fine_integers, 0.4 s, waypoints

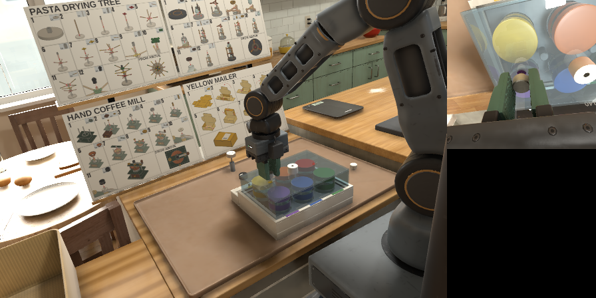R 400 129 146, 1 0 -100, 1 -100 0, 21. Base. Camera -220 528 552, 83 -38 -41, -46 -88 -13
40014,12878,14606,-31387,-86,-80,2085,0,0,0

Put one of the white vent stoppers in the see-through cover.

39941,12887,13260,-31394,-83,46,1573,16,1,-1
